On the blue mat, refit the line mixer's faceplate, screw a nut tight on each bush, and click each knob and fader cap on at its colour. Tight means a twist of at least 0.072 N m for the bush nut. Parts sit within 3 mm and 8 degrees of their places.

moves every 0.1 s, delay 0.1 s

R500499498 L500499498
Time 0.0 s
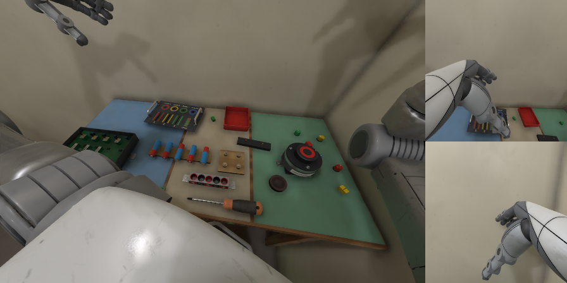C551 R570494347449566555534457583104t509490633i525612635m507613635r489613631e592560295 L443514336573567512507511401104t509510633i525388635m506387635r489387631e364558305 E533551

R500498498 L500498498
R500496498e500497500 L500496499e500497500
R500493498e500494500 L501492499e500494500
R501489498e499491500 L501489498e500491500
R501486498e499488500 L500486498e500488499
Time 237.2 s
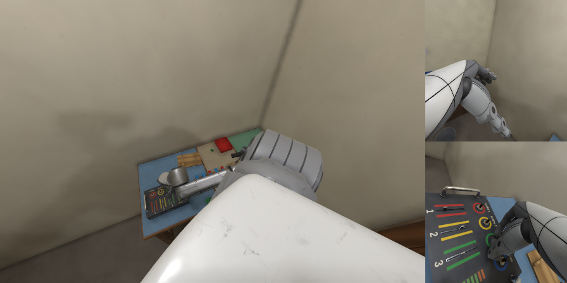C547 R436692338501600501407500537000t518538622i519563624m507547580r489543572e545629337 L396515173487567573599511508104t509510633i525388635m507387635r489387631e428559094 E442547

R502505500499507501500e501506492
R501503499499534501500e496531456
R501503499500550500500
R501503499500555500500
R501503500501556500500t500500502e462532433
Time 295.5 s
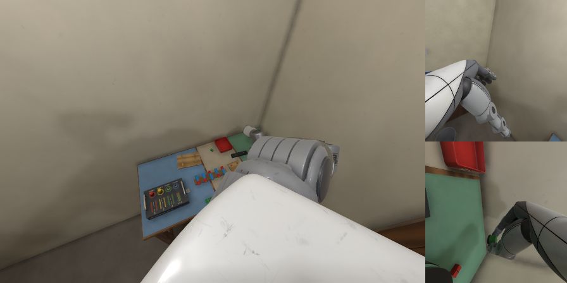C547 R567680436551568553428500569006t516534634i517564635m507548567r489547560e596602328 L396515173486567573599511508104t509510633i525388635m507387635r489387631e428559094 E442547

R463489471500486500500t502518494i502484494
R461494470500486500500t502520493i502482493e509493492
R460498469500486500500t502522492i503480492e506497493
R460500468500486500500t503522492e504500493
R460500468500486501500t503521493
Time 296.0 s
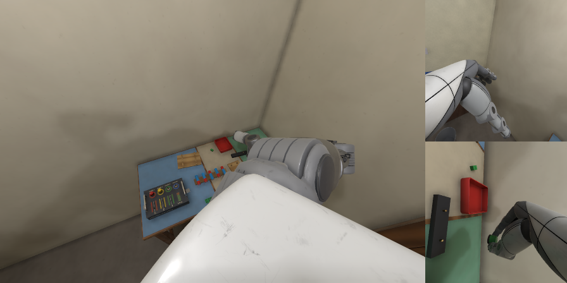C547 R545676419536568564412500548005t516535634i517563635m507548567r489547560e603597323 L396515173486567573599511508104t509510633i525388635m507387635r489387631e428559094 E442547

R460500469499486501500t502521493
R460500469499486500500t502521493
R460500469500486500500t502521492
R460500469500486501500t502521492
R459500468500486501500t502521492e496502505
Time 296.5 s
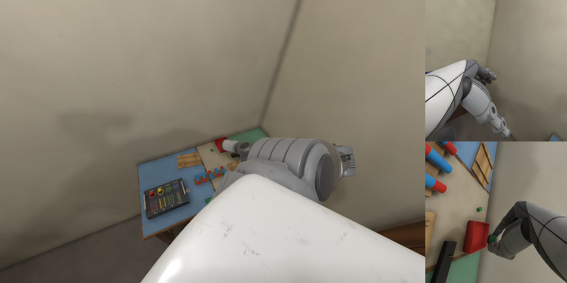C547 R523676402518568571403500524005t516535634i517563635m507548567r489547560e603599321 L396515173486567573599511508104t509510633i525388635m507387635r489387631e428559094 E442547

R460500469500486500500t502521493e494501509
R460500470499486500500t502521493e493503509
R460500469499486501500t502521493e491504510
R460499470500486501500t502521493e490504513
R460499470500486500500t502521493e488504515
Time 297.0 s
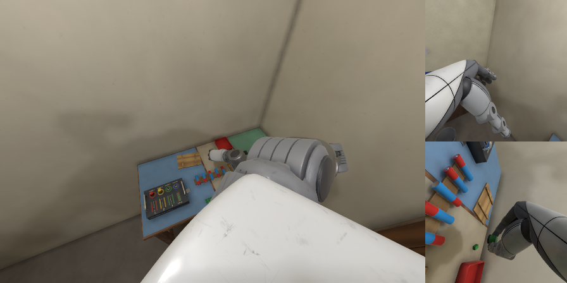C547 R500676385499568573400500499005t516535634i517563635m507548567r489547560e599601325 L396515173486567573599511508104t509510633i525388635m507387635r489387631e428559094 E442547

R460500470499486500500t502521493
R461500470499486500500t502521492
R461500470499486500500t502521492
R461500470499486500500t502521493
R460499469499485501500t502521493
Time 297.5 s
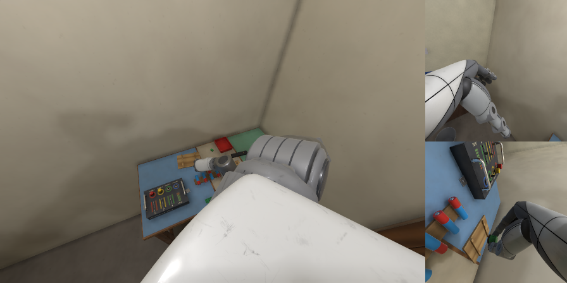C547 R478676368481568571404501473005t516535634i517563635m507548567r489547560e591604334 L396515173486567573599511508104t509510633i525388635m507387635r489387631e428559094 E442547

R460499470499485501500t502521493
R461500471499486500500t502521493e471505523
R461500471499486500500t502521493e468505524
R461502471499486500500t502521493e466507520
R461504470499486500500t502521492e464510517
